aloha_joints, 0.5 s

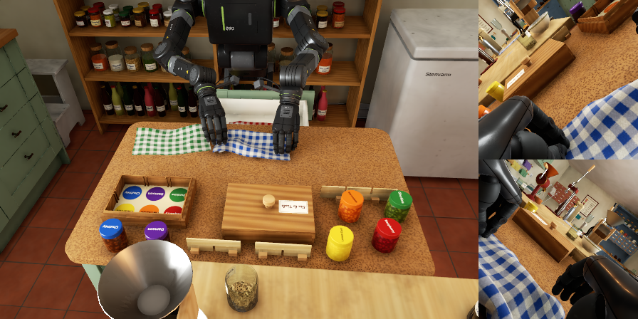R joints 80 7 -60 56 30 -41 31, 775 12 888, 44 16 -88, 83 31 47, 35, tips 16 22 125, 21 72 125, 4 72 125, -13 73 122, -28 76 109. L joints 88 16 -56 39 51 -53 11, 797 192 875, 17 -2 -99, -98 14 -17, 0, tips 14 -47 123, 21 -52 126, 5 -49 125, -13 -47 122, -27 -49 109. Torso joints 191. Base. Camera 1665 186 1590, -75 -10 -66, -11 99 -3
[1.527, 0.275, -0.986, 0.673, 0.886, -0.928, 0.191, 0.00, 0.014, -0.047, 0.123, 0.021, -0.052, 0.126, 0.005, -0.049, 0.125, -0.013, -0.047, 0.122, -0.027, -0.049, 0.109, 1.397, 0.126, -1.044, 0.971, 0.526, -0.711, 0.544, 0.37, 0.016, 0.022, 0.125, 0.021, 0.072, 0.125, 0.004, 0.072, 0.125, -0.013, 0.073, 0.122, -0.028, 0.076, 0.109, 0.191, 0.000, 0.000, 0.000]

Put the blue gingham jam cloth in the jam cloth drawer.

[1.546, 0.240, -0.979, 0.595, 0.898, -0.905, 0.150, 0.00, 0.019, -0.073, 0.109, 0.019, -0.033, 0.117, 0.005, -0.043, 0.121, -0.013, -0.047, 0.122, -0.028, -0.049, 0.109, 1.418, 0.101, -1.043, 0.900, 0.555, -0.678, 0.505, 0.37, 0.015, 0.021, 0.124, 0.021, 0.072, 0.125, 0.004, 0.072, 0.125, -0.013, 0.074, 0.122, -0.028, 0.075, 0.109, 0.191, 0.000, 0.000, 0.000]
